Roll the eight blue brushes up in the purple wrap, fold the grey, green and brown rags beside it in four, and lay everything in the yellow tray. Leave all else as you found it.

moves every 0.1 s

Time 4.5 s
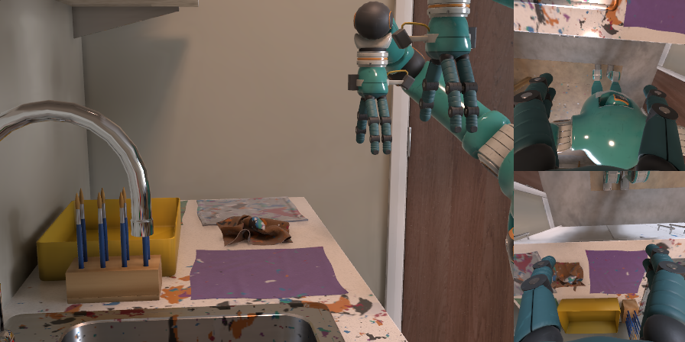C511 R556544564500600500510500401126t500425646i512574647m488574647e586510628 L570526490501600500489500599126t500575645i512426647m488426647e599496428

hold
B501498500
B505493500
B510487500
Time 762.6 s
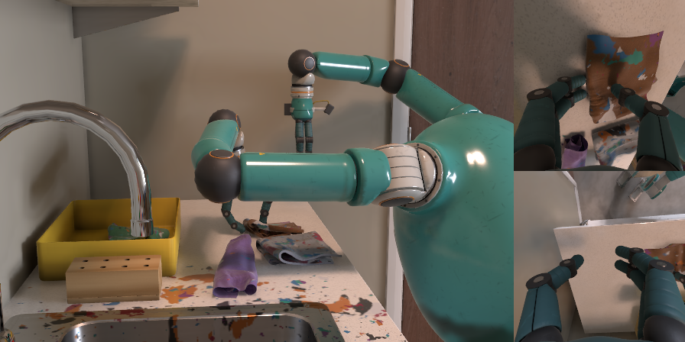C511 R529566665500600500506500400045t500468646i512531646m488530646e595518696 L496598604526597503596474513035t500525645i512473646m488474646e483556529

L499500499500500499500t500498501i500504501m500504501
L499500500500500499500t500501500i500501500m500500501
L500501500500500498500t500496499i500503499m500503499
L500501500t500496500i500503500m500504500
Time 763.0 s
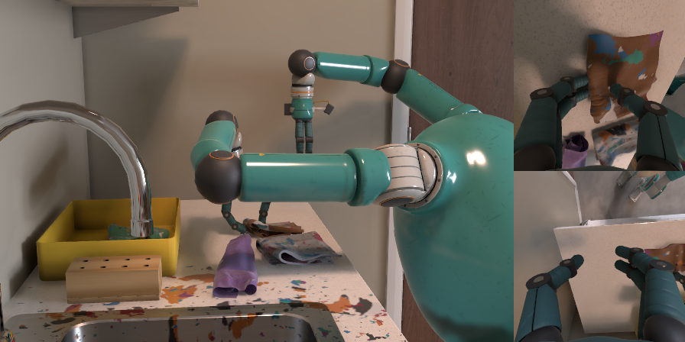C511 R529566665500600500506500400045t500468646i512531646m488530646e595518696 L496598604528596503595472513030t500523645i512476646m488477647e483556529

L499500500500500499500t500498500i500501500m500503499
L499500500500500499500t500496499i500504499m500505499
L499501500500500499500t500496500i500504500m500505500
L499501500500500499500
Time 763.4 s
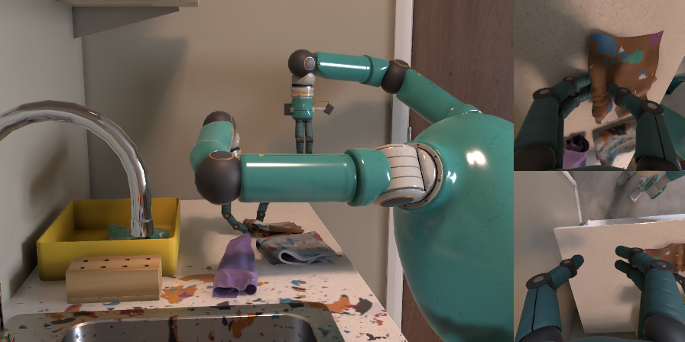C511 R529566665500600500506500400045t500468646i512531646m488530646e595518696 L495598604529596504595470513021t500519645i512480646m488482646e483556529

L499501500500500498500t500497501i500503501m500504501
Lt500497500i500504500
L499501500501500499500t500496500i500505500m500504500
L499500500501500499500i500505500
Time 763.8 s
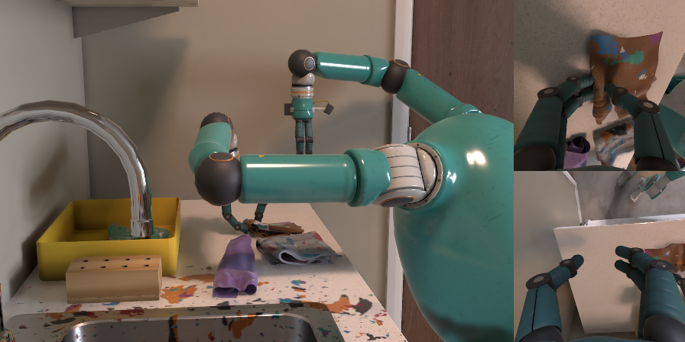C511 R529566665500600500506500400045t500468646i512531646m488530646e595518696 L495598604531595504594468512013t500515645i512484646m488486647e483557529

L499500499500500499500t500496500i500505500m500504500
L499501499500500499500i500505500
L499501500500500498500t500497499i500502499m500503499
Lt500493497i500505498m500506497
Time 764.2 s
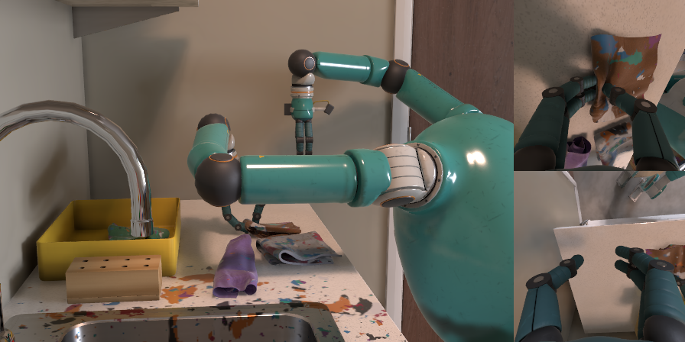C511 R529566665500600500506500400045t500468646i512531646m488530646e595518696 L495598604534594504593466512006t500512645i512489646m488490646e483557529

L500501500500500499500t500489496i500508497m500509497
hold
Lm500506498
Li500506498
Lm500507497
Lt500492496
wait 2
L500497500e500495500
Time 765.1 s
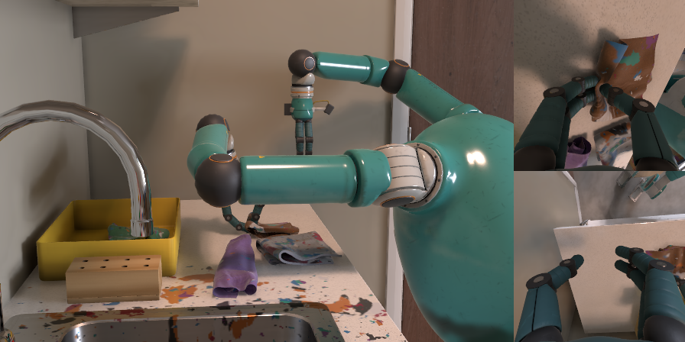C511 R529566665500600500506500400045t500468646i512531646m488530646e595518696 L495599604534594504593466512000t500509644i512490646m488492646e483557529

L501494500
L502492501500500501500
L502491501
L502490501500500501500
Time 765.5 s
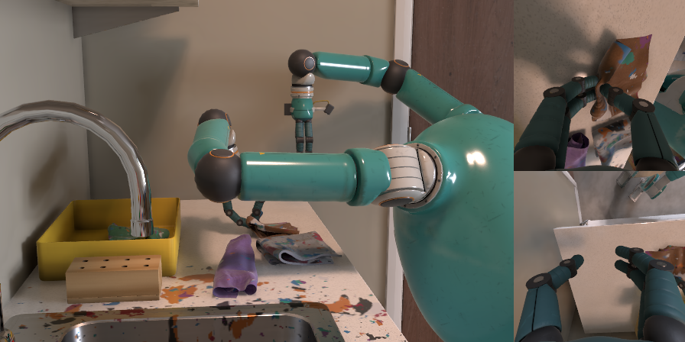C511 R529566665500600500506500400045t500468646i512531646m488530646e595519696 L495595604533594504593467512000t500509644i512490646m488492646e483555529

L502489500500500502500
L502487500
L501487501499500501500
L501488501499500502500
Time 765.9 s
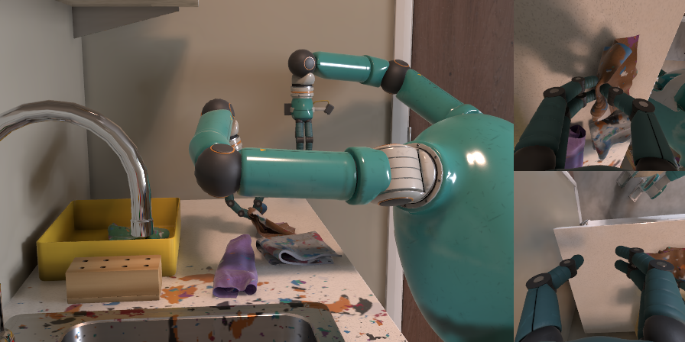C511 R529566665500600500506500400045t500468646i512531646m488530646e595519696 L496590604531595504594469513000t500509644i512490646m488492646e483553530

L501488501
L501487500500500502500
L501486500500500502500
L501485500500500503500
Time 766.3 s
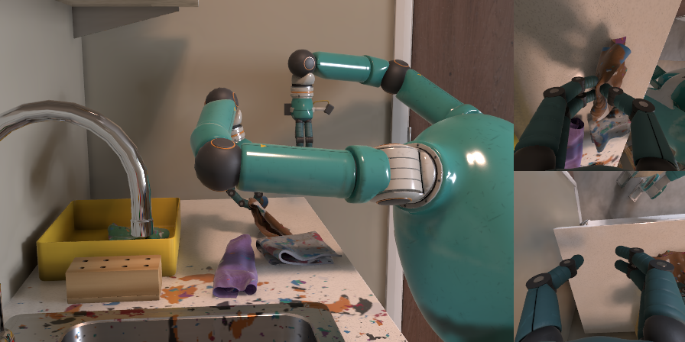C511 R529566665500600500506500400045t500468646i512531646m488530646e595519696 L496584605528596504595472513000t500509644i512490646m488492646e483550531

L500485500499500503500
L500485500499500503500
L500485500500500503500
L501485500500500504500e502484501
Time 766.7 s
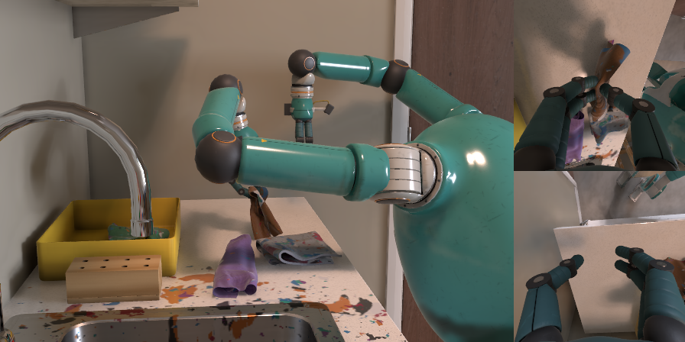C511 R529566665500600500506500400045t500468646i512531646m488530646e595519696 L496578605523597503596477513000t500508644i512490646m488492646e483547533

L501485500499500504500e502480500
L500485500499500503500e502486503
L500485500500500503500e503488501
L499485500500500503500e503486501
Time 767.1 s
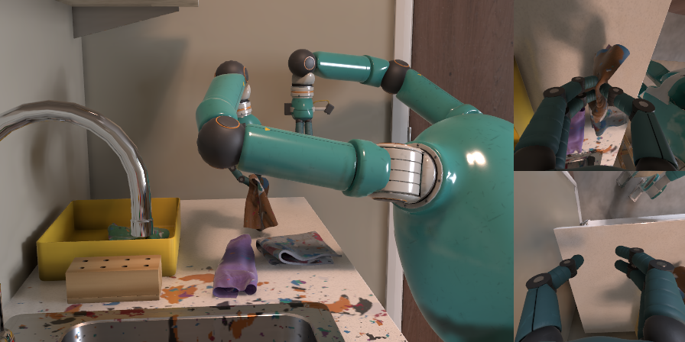C511 R529566665500600500506500400045t500468646i512531646m488530646e595519696 L496571605518598502598482513000t500508644i512490646m488492646e484540534

L498484499499499502500e503487500
L496483499499499502500e504484501
L495484500500499503500e504485500
L495484500500499503500e503489502
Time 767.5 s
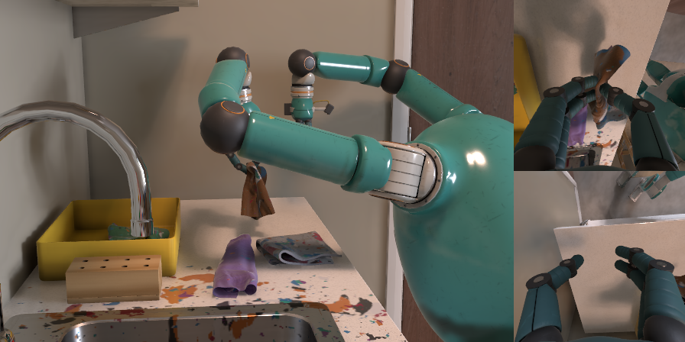C511 R529566665500600500506500400045t500468646i512531646m488530646e595518696 L495564604514599502598486514000t500508644i512490646m488492646e486533534

L495486499500498502500e504487501
L496488499500499502500e504488500
L497490499500499502500e503491500
L498495500
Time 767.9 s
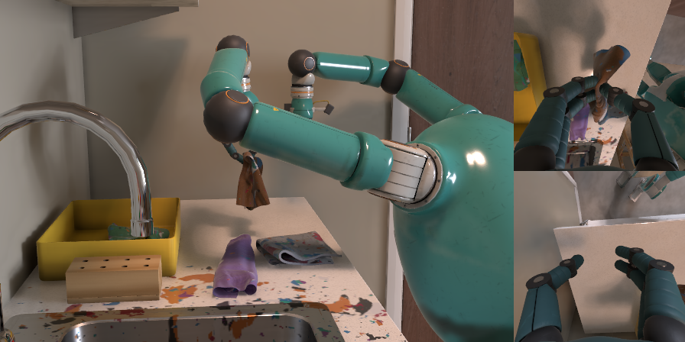C511 R529566665500600500507500400045t500468646i512531646m488530646e595519696 L493559604511599502598489516000t500508644i512490646m488492646e487529534

hold
L500500500
hold
hold
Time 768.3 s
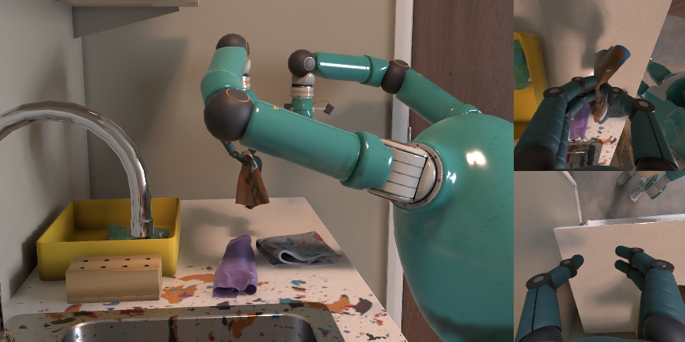C511 R529566665500600500506500400045t500468646i512531646m488530646e595519696 L493558604511599502598489516000t500508644i512490646m488492646e487529534

hold
hold
hold
hold
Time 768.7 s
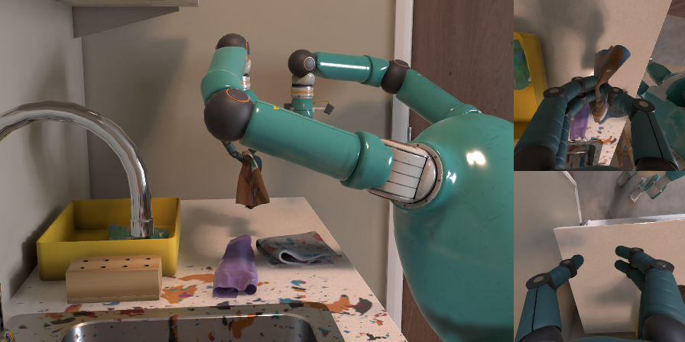C511 R529566665500600500506500400045t500468646i512531646m488530646e595519696 L493558604511599502598489516000t500508644i512490646m488492646e487529534

L496496499500496499500
L491492499501491498500
L487489498501488497500
L485488497501486497500
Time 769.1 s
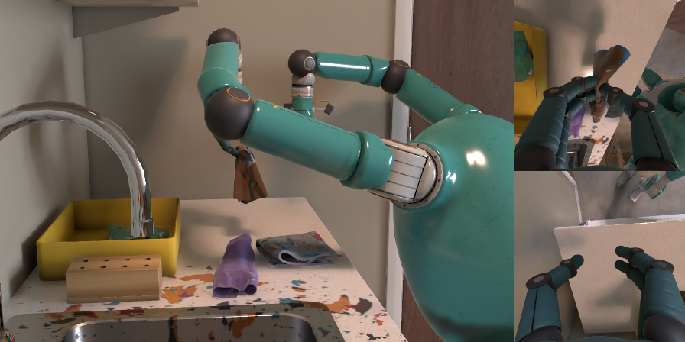C511 R529566665500600500506500400045t500468646i512531646m488530646e595518696 L488555603514599505594486530000t500508644i512490646m488492646e488528534

L483487497501484497500
L482487497501483497500
L482488497502483496500
L482490497502483497500
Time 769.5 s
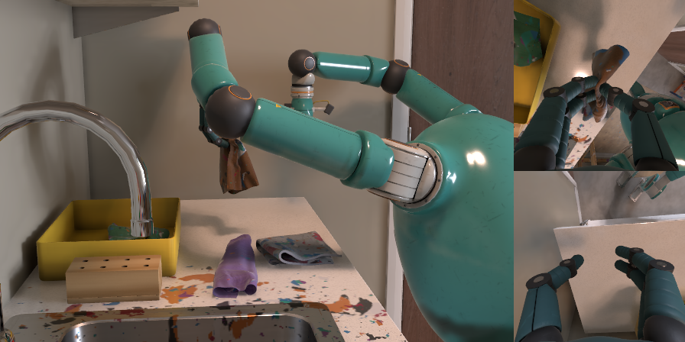C511 R529566665500600500506500400045t500468646i512531646m488530646e595518696 L481549602517598511583480552000t500508644i512490646m488492646e488527533

L482494497502484498500
L482497497502485498500
L481498496502486498500
L481498496502486498500
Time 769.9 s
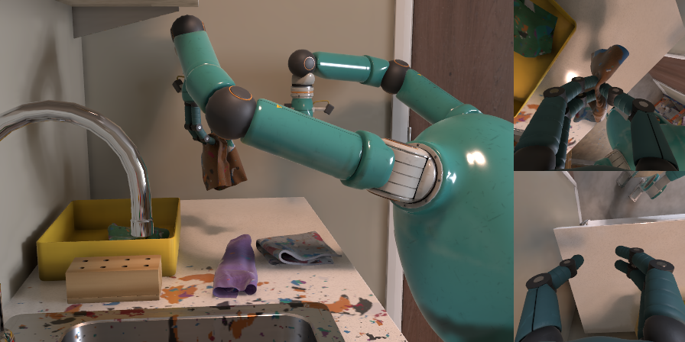C511 R529566665500600500506500400045t500468646i512531646m488530646e595519696 L473547601517597518568475569000t500508644i512490646m488492646e488527531

L482498497502486498500
L481499497502485498500
L481499496503485499500e501498495
L481499496503486499500e502498494
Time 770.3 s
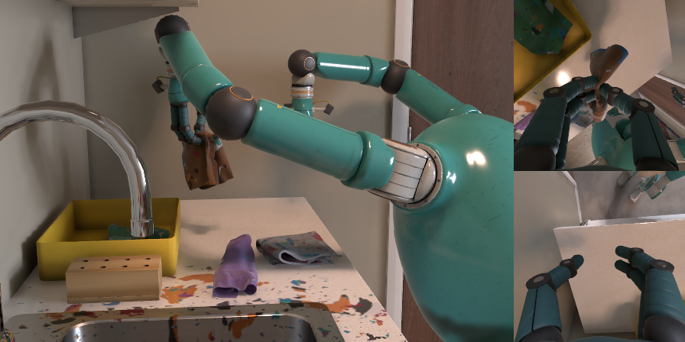C511 R529566665500600500507500400045t500468646i512531646m488530646e595519696 L464547599515596525551471581000t500508644i512490646m488492646e489527529

L482498496503487499500
L482499497503487499500
L482499497503486498500
L482499497503487498500
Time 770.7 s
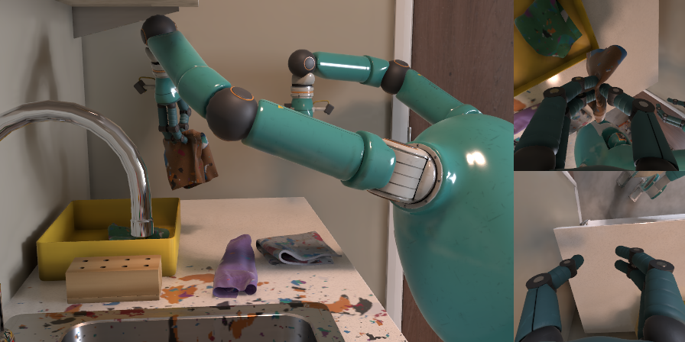C511 R529566665500600500506500400045t500468646i512531646m488530646e595519696 L456546598512594532532466588000t500508644i512490646m488492646e489528528

L482500497503488499500
L482502497503488500500
L482502497503488500500
L482502497503489500500
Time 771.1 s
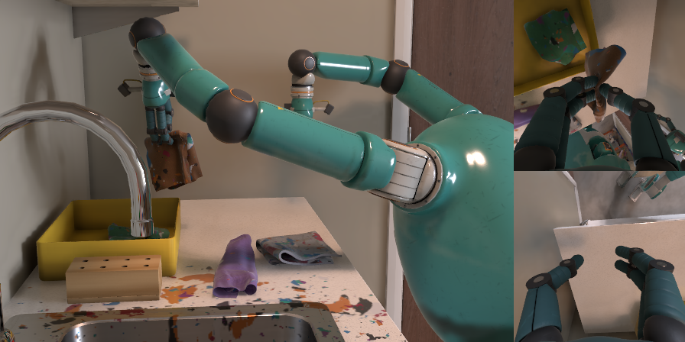C511 R529566665500600500506500400045t500468646i512531646m488530646e595519696 L448547597506592538516462591000t500508644i512490646m488492646e489528527

L482503498503489500500
L482504498503489500500
L484504498503490500500
L485503497503490500500
